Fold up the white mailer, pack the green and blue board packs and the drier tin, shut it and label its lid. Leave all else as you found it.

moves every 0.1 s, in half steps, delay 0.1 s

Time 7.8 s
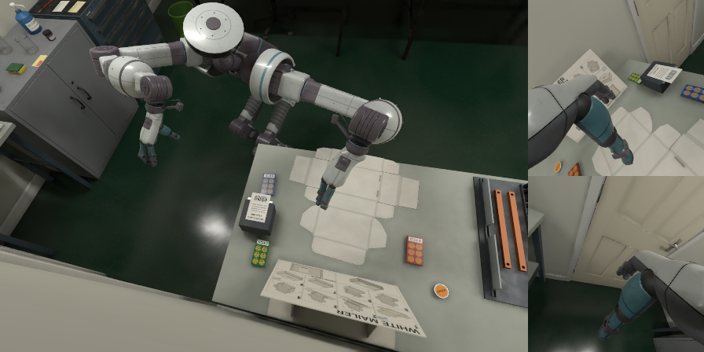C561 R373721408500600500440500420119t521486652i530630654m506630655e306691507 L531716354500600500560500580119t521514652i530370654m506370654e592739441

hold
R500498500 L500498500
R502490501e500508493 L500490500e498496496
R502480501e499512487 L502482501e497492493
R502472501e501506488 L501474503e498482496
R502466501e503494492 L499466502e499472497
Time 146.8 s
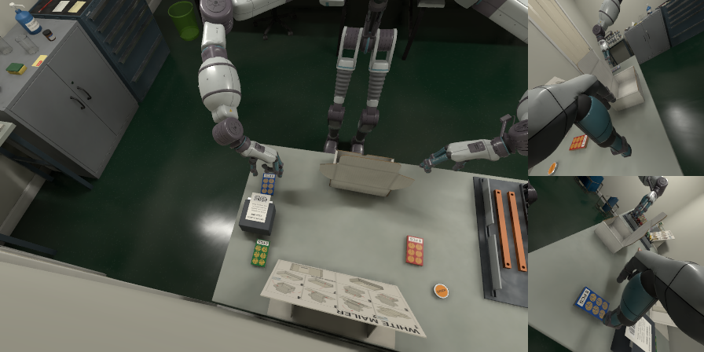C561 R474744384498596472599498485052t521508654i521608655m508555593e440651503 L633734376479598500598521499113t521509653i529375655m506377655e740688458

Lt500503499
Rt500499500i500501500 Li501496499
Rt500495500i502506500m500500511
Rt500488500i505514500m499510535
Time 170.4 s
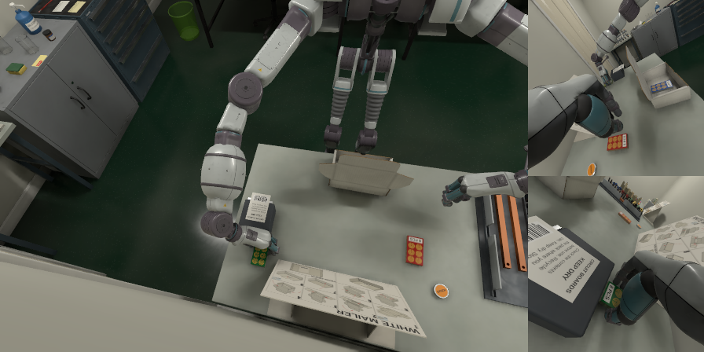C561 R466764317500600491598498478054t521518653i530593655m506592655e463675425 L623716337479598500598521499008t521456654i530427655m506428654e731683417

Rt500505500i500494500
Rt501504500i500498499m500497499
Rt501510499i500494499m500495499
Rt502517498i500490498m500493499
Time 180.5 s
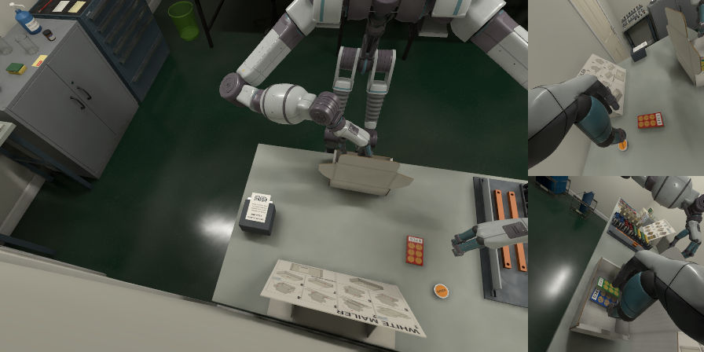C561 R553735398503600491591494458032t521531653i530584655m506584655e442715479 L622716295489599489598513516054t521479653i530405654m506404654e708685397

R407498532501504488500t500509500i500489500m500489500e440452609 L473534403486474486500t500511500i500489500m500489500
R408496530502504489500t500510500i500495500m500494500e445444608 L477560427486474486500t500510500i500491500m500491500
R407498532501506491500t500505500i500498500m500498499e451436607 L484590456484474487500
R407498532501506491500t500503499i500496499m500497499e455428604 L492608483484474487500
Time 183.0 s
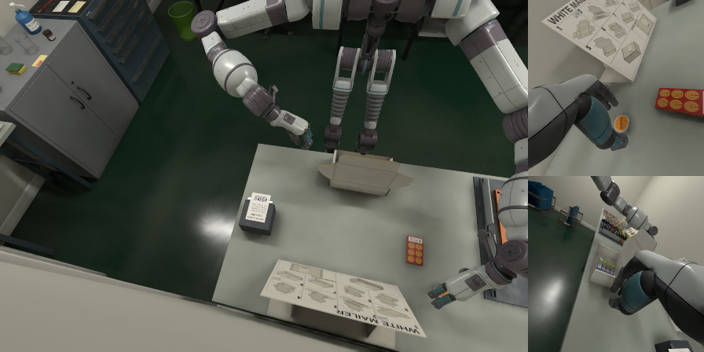C561 R509734411518598489585479451008t522544653i530573655m506572655e421681526 L618762275498600499587503550072t521488653i530395654m506394654e686698389

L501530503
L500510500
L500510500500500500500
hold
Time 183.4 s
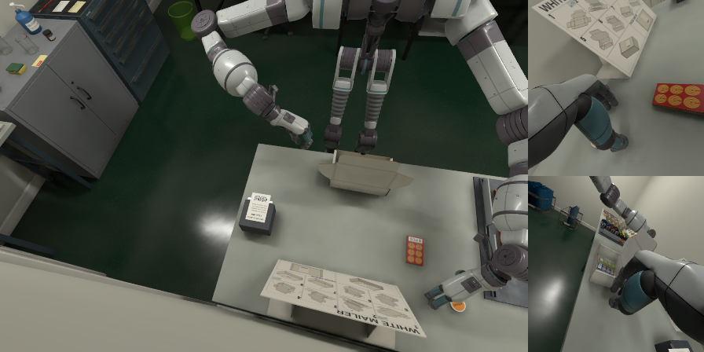C561 R509733412518598489585479451008t522544653i530573655m506572655e421681526 L617765276498600499587502550074t521489653i530395654m506395654e685699389

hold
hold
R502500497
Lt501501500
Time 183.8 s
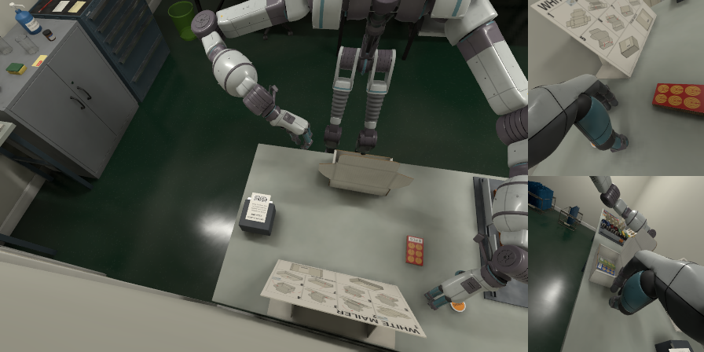C561 R510733412518598489585479451008t522544653i530573655m506572655e421681526 L617765276499600499587502550074t521489653i530395654m506395654e684699389

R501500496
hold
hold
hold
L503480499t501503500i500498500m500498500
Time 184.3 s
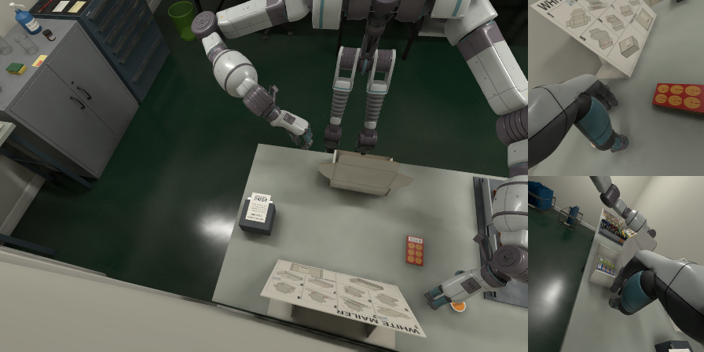C561 R510733411518598489585479451008t522544653i530573655m506572655e421682525 L617765275499600499587502550074t521489653i530395654m506395654e684699389

L504456498497500501500t501504500
L512442489489496498500t500502500
L524454482482492491500
L531462479479490488500
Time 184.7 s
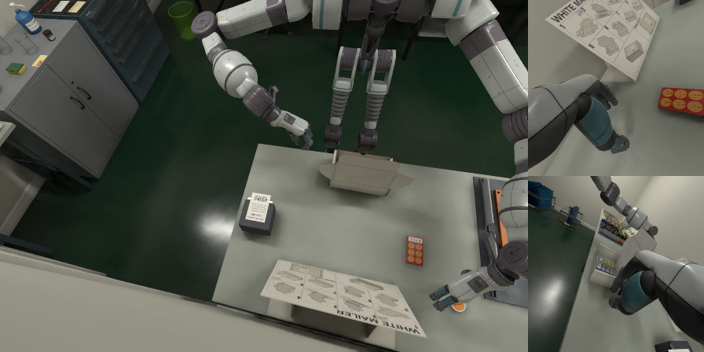C561 R510733411518598489585479451008t522544653i530573655m506572655e421681525 L620756273502600493585502552078t522492653i530393654m506393654e690696389

L531462475477490487500e536474507
L529462474477490487500
L528464476480490487500
L518480488487494491500
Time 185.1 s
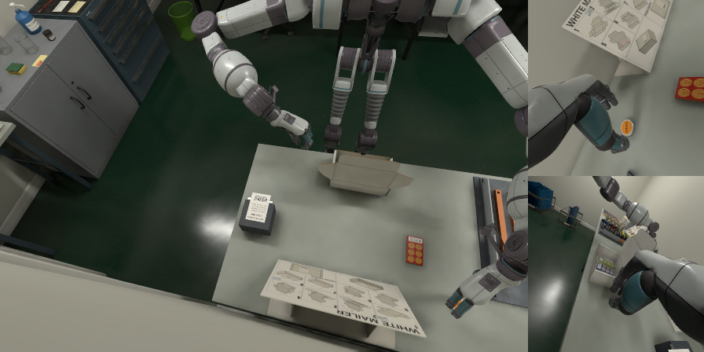C561 R510733411518598489585479451008t522544653i530573655m506572655e421681525 L627748268512597478581503558078t522492653i530393654m506393654e696691391

hold
hold
R500500500 L498500499
hold
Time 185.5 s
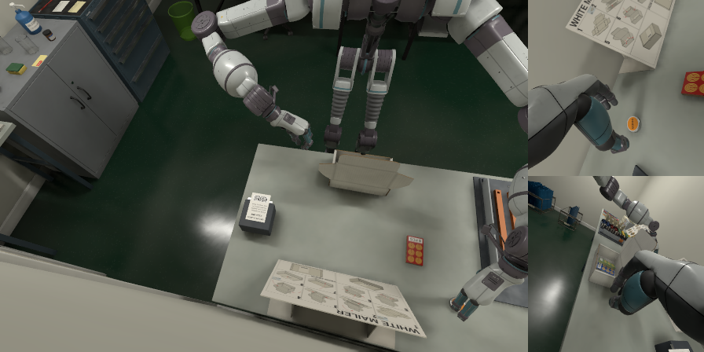C561 R510733411518598489585479451008t522544653i530573655m506572655e421681525 L628747267514596476581503559078t522492653i530393654m506393654e697691391

hold
L499526494513500509500t500498500i500501500
L498550489527498518500t500494500i500504500m500502500
L498566489532498521500t500498500i500501500m500501500
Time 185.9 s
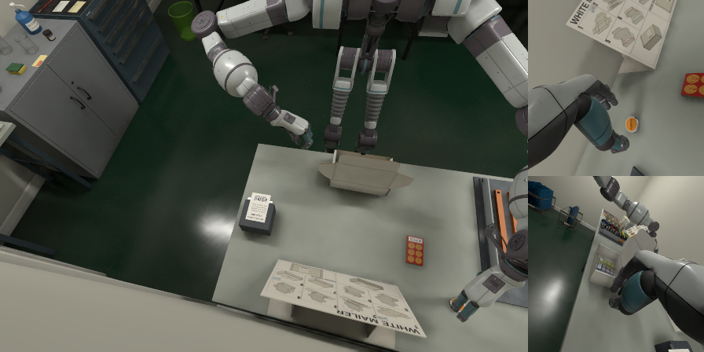C561 R510733412518598489585479451008t522544653i530573655m506572655e421681525 L628752266508599485580502559076t522490653i530394654m506393654e692693389

L499562490529498522500t500497500i500502500m500501500
L501558496517498514500t499501500i500499500m500501500
L500550500507498504500
L499530502
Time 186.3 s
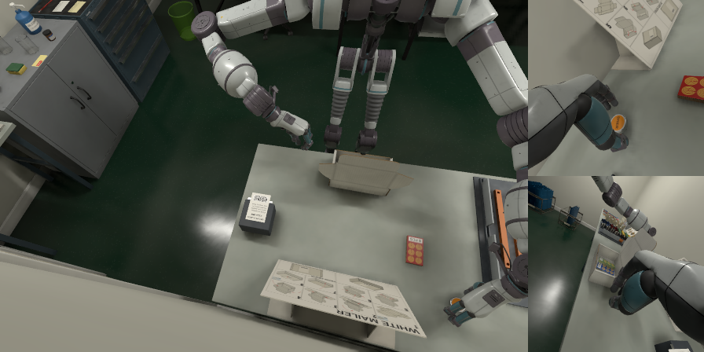C561 R510733411518598489585479451008t522544653i530573655m506572655e421681525 L627764266497600499579503561073t521489653i530395654m506394654e681697386

Lt500501500
hold
hold
Lt500498500i500502500m500502500
L502504501t500495500i500505500m500505500
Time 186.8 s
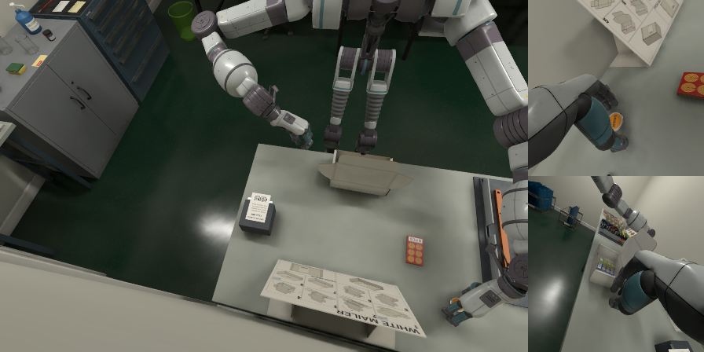C561 R510733411518598489585479451008t522544653i530573655m506572655e421681525 L627765266498600499579502561074t521489653i530395654m506395654e681697386

Li500505500
Lt500495500i500505500m500505500
Lt500495500i500505500m500505500
Lt500495500i500505500m500505500
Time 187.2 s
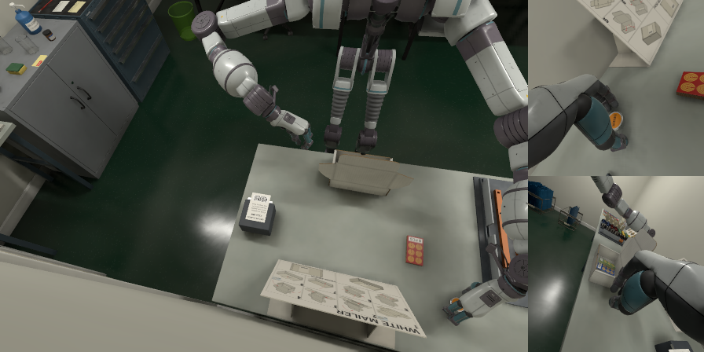C561 R510733411518598489585479451008t522544653i530573655m506572655e421681525 L627765266498600499579502561065t521487653i530402655m506401654e681697386

Lt500495500i500505500m500505500
Lt500495500i500505500m500505500
Lt500495500i500505500m500505500
Lt500495500i500505500m500505500
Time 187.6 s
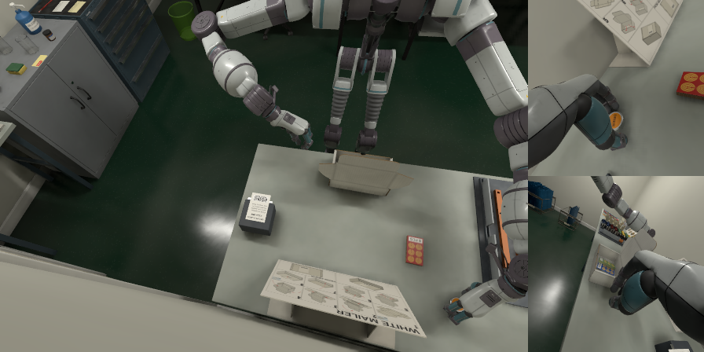C561 R510733411518598489585479451008t522544653i530573655m506572655e421681525 L627765266498600499579502561057t521485653i530407655m506407654e681697386

Lt500494500i500505500m500505500
Li500505500m500505500
Lt501494500i500505500m500505500
Lt501494500i500505500m500505500
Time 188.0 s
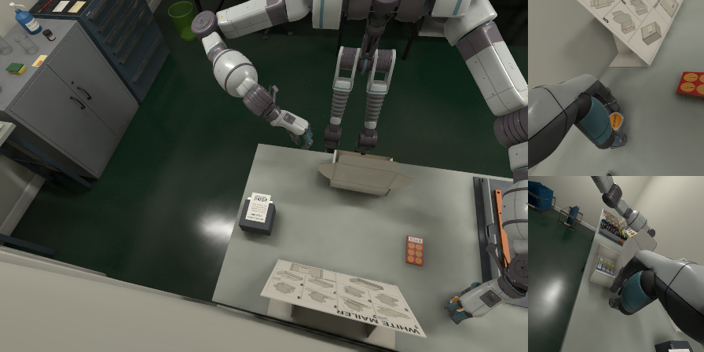C561 R510733411518598489585479451008t522544653i530573655m506572655e421681525 L627765266498600499579502561048t521482653i530413655m506413654e681697386

Lt501494500i500505500m500505500
Lt500494500i500505500m500505500
Lt500494500i500505500m500505500
Lt500498500i500505500m500502500
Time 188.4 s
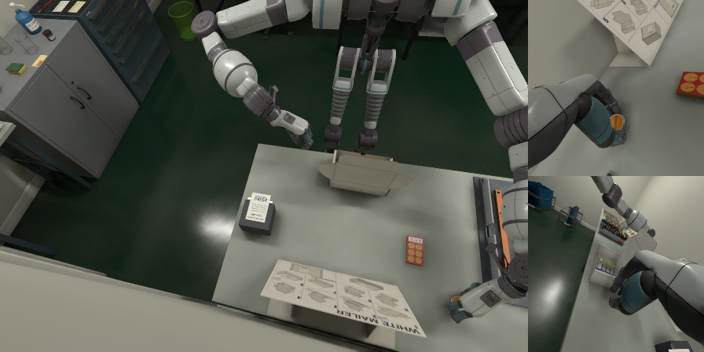C561 R510733411518598489585479451008t522544653i530573655m506572655e421681525 L627765266498600499579502561038t521478654i530420655m506419655e681697386

Lt500495500i500501500
Lt501488498i500505498m500503498
Lt501481497i500508497m500505498
Lt502479496i500510497m500506498
Lt501479496i500511497m500507498
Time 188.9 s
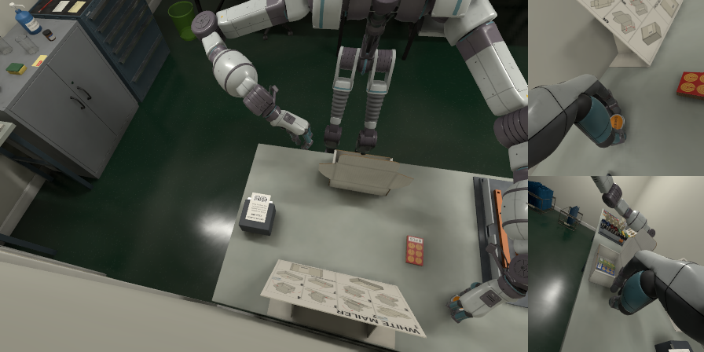C561 R510733411518598489585479451008t522544653i530573655m506572655e421681525 L627765266498600499579502561036t521476653i530421654m506419654e681697386

hold
Li499511497
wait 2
L498490499
L498470499
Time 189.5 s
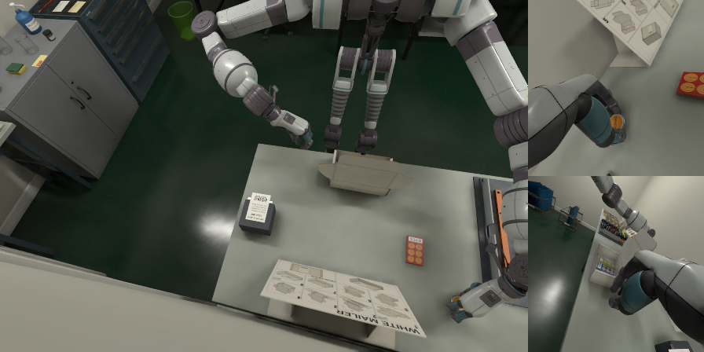C561 R510733411518598489585479451008t522544653i530573655m506572655e421681525 L627764266498600499579502561035t521476653i530422654m505419655e681697386

L501430498t501483497i500509497e524468497
L503400499t501486498i500507498m501506498e531454494
L501384498t501485498i499508498e528450494
L499390502t501486498i499507498e522456493
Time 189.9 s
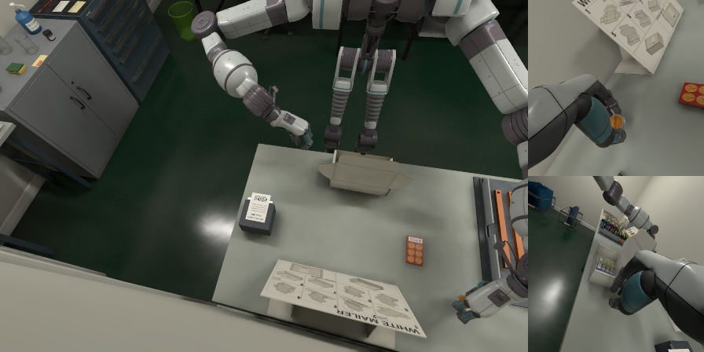C561 R510733411518598489585479451008t522544653i530573655m506572655e421681525 L627749266498600498579503561035t521476653i530422654m506419655e687689386

L499388502e519456493
L503392507500502500500e519456496
L510400528500504500500t501484498i500508498e538462508
L517416554502504501500e561474524
